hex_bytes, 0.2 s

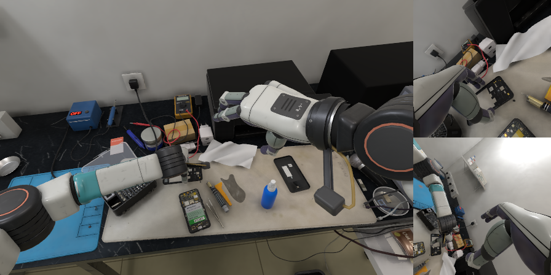R 47 295 283, -26 85 47, -76 -48 44, 86, tips 15 -3 122, 24 97 121, 6 98 123, -9 32 78, -19 32 71. L -111 659 457, 0 100 0, 10 0 -99, 59, tips 15 -11 122, 23 -85 123, 6 -84 123, -8 -31 78, -18 -32 70. Camera 687, -4 74 68, 100 5 0

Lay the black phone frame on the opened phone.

80080080080080080012B8008008008008008008008008008008008008008008008027FB81C8008008005E8800800800800800800800800800800800800800800800
